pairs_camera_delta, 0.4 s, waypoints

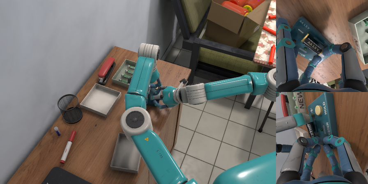R 73 27 1112, -64 10 76, 4 99 -10, 13, tips 0 -13 123, 13 0 123, 0 13 123, -13 0 123. L 49 -23 1154, 4 56 83, -98 -14 15, 9, tips 0 11 112, 85 0 117, 0 -11 111, -85 0 117. Camera 926, -4 -62 -78

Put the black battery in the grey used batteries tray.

R: position x=+0 y=+2 z=+3 rotation rx=+0.0 ry=+0.2 rz=-0.1 grip=+7 thumb thumb_x=+0 thumb_y=+0 thumb_z=+0 index index_x=+6 index_y=+0 index_z=+3 middle middle_x=+0 middle_y=+7 middle_z=+3 ring ring_x=+0 ring_y=+0 ring_z=+0 | L: position x=-2 y=-17 z=-21 rotation rx=+0.0 ry=+0.0 rz=+0.0 grip=-9 thumb thumb_x=+0 thumb_y=-8 thumb_z=-6 index index_x=+0 index_y=+0 index_z=+0 middle middle_x=+0 middle_y=+12 middle_z=-9 ring ring_x=+0 ring_y=+0 ring_z=+0
